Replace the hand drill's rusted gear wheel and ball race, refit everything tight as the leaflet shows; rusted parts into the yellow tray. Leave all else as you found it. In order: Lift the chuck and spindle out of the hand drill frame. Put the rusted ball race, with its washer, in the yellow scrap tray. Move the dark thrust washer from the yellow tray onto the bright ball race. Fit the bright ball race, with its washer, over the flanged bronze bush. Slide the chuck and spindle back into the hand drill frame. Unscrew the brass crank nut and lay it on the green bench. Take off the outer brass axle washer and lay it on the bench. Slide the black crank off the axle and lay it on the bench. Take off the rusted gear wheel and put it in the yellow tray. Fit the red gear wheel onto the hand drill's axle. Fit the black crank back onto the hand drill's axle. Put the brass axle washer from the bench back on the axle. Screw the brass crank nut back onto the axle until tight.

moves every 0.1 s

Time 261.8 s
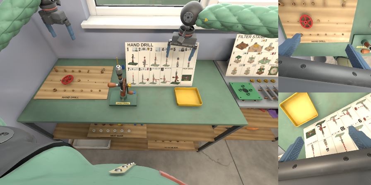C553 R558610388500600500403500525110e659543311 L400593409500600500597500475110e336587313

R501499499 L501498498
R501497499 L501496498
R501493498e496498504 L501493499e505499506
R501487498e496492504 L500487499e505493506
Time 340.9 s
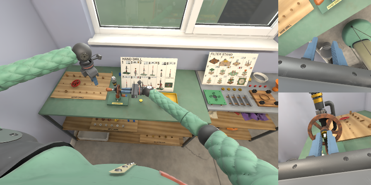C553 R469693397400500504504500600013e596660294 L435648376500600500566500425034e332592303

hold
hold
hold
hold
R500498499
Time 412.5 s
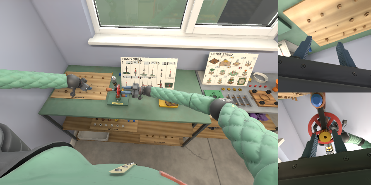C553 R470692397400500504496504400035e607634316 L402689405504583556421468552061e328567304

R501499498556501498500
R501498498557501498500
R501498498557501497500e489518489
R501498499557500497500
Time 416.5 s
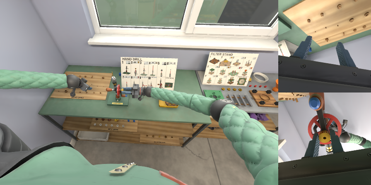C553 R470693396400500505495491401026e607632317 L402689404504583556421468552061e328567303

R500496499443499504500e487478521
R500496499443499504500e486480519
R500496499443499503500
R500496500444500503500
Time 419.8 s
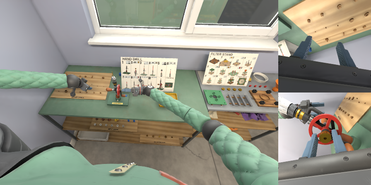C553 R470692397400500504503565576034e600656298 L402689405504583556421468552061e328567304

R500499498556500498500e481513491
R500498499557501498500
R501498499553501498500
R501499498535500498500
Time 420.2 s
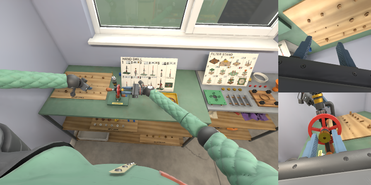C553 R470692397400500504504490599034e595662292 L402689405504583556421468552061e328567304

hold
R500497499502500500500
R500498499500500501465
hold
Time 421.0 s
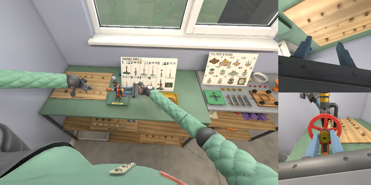C553 R470692397400500504504481598026e594663292 L403689405504583556421468552061e328567304

R501498499456500502500
R501498499445500502500e506483519
R501498499443499502500
R501498499442499503500
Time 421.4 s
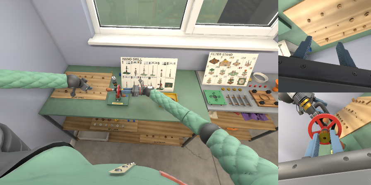C553 R470693397400500504503550587026e598658296 L402689405504583556421468552061e328567304

R501497499442500503500
R501497498444499503500e504482520
R501497498443499503500
R501497498442499503500
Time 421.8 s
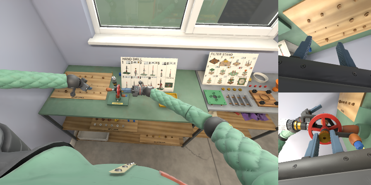C553 R470692397400499505500598521026e603651302 L402689405504583556421468552061e328567304

R501497498443499503500
R501497498444499503500
R500497498444499503500
R500497498443499502500e496477522
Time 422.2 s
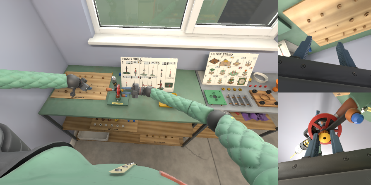C553 R470693397400499505497581442026e606644308 L402689404504583556421468552061e328567303

R500497498443499503500
R500496499444499503500
R500496499444499503500
R500496499444499503500
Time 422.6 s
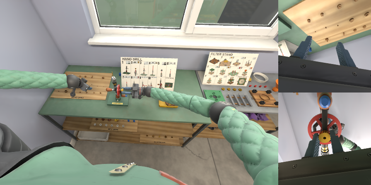C553 R470693397400500505495512401026e607635315 L402689404504583556421468552061e328567303

R500496499443499503500e490477522
R500496499442499503500e488476522
R500496499444499503500e486478520
R500496499444499503500e485480518
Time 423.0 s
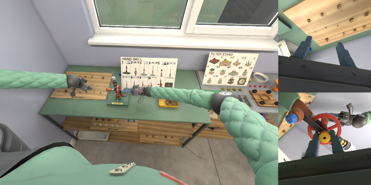C553 R470693396400500504496433426026e607625322 L402689404504583556421468552061e328567303

R500496499444499504500e484482517
R500497499444500504500e483482516
R500497499448500503510
R500497499467500502509
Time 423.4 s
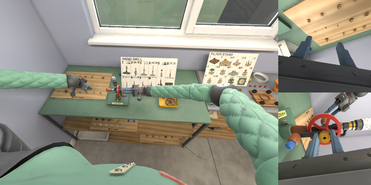C553 R470693396400500504500400496026e604617328 L402689404504583556421468552061e328567303

R500497499487500501500
hold
R501499498504500500500
R501499499523500499500
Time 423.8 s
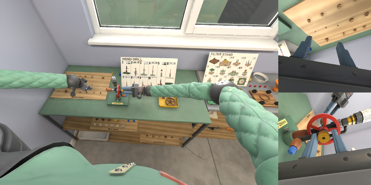C553 R470692397400500504501400506035e603616329 L402689404504583556421468552061e328567303

R501499499544500498500
R501499498555500498500
R501498498557500497500
R501499498557500497500
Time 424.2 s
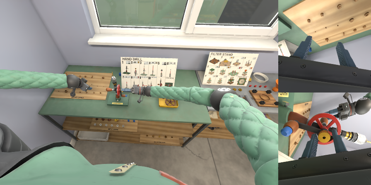C553 R470692397400500504498421439035e606624323 L402689404504583556421468552061e328567303

R501498499557500498500e494521489
R500498499557501498500
R500498499557501497500
R501499498557501497500
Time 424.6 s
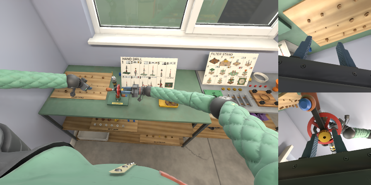C553 R470692397400500504496492400035e607632317 L402689405504583556421468552061e328567303

R501498499557500498500
R501498498557500498500
R501498498557500497500e488518489
R501499499557501497500
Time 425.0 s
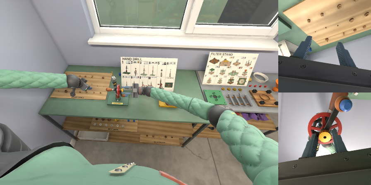C553 R470692397400500504497568427035e606641311 L402689405504583556421468552061e328567304

R500498499558501498500
R500499498557500498500
R501498499558500497500e486517489
R501498499558501497500
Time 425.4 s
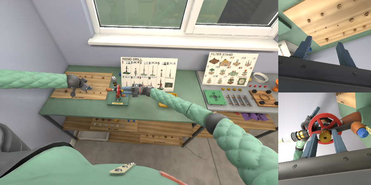C553 R470692397400500504500600502035e604649304 L402689405504583556421468552061e328567304

R501498499557501498500
R501498498556500498500
R500498498557500498500e482514491
R500498499557500498500
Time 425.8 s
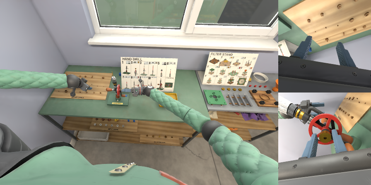C553 R470692397400500504503565576035e600656298 L402689405504583556421468552061e328567304

R500498499557500497500
R501499499557501497500
R501498499553501498500
R500498498534500499500
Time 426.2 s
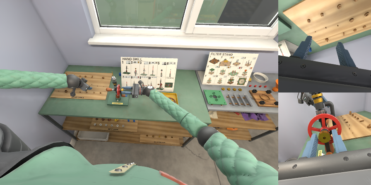C553 R470692397400500504504490599035e595662292 L402689405504583556421468552061e328567304

R500498499513500500500
R501498499502500500500
R501498499500500500465
hold
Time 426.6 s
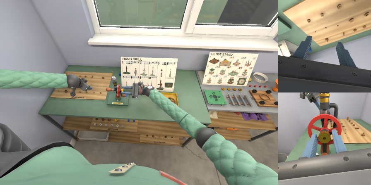C553 R470692397400499504504479598035e594663291 L403689405504583556421468552061e328567304

hold
R501498499
hold
hold
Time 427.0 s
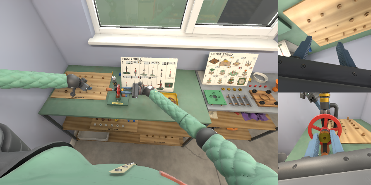C553 R470692397400499504504479598027e594663291 L403689405504583556421468552061e328567304

R501498499477500501500
R501498499454500502500
R501498499444500503500e506483519
R501498499443499503500
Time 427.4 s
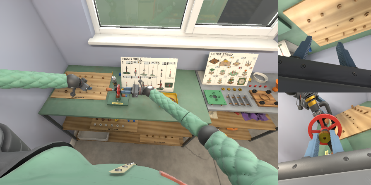C553 R470692397400499504504531595027e597660295 L403689405504583556421468552061e328567304

R501498499443499502500
R500498498443499502500
R500498498444499503500
R500497498443499503500
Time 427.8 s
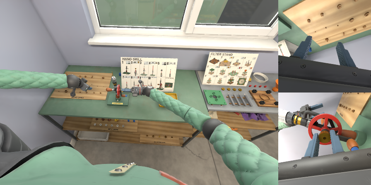C553 R470693397400499504501591541027e601653300 L402689405504583556421468552061e328567304

R500497498442499502500e503479522
R500497498442499503500
R500497498444499503500
R500497498443499502500
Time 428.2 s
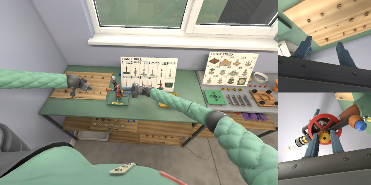C553 R470692397400499504497591459027e605645307 L402689404504583556421468552061e327567303

R500497498444499502500
R500496498444499503500e495477522
R500496498443499503500
R500496498443499503500
